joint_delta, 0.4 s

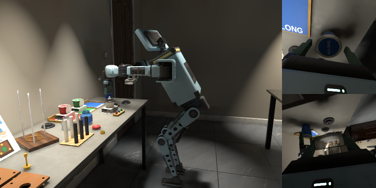R joints 115 60 -87 117 121 -50 133, 462 -128 187, 2 77 -64, -100 0 -3, 84. L joints 119 4 -97 49 94 -84 45, 647 56 89, 0 -1 -100, 1 -100 1, 106. Torso joints 364. Base. Camera -261 1985 533, 28 -94 -21, -96 -28 -1

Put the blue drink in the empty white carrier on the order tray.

R500500500500500500500496 L488496475492509528496500
